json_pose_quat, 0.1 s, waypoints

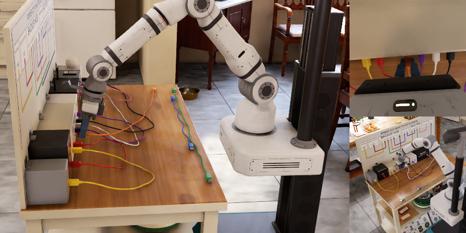R 674 155 812, 26 1 -96, 3 -100 0, 14. Base. Camera 555 1654 1471, -11 -92 -37, -99 11 3
{"arm": {"position": [0.674, 0.155, 0.812], "rotation": [0.002, -0.991, -0.014, -0.134], "gripper": 0.014}, "base": [0.000, 0.000, 0.000]}

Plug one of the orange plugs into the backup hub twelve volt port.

{"arm": {"position": [0.689, 0.156, 0.812], "rotation": [0.001, -0.991, -0.010, -0.134], "gripper": 0.000}}
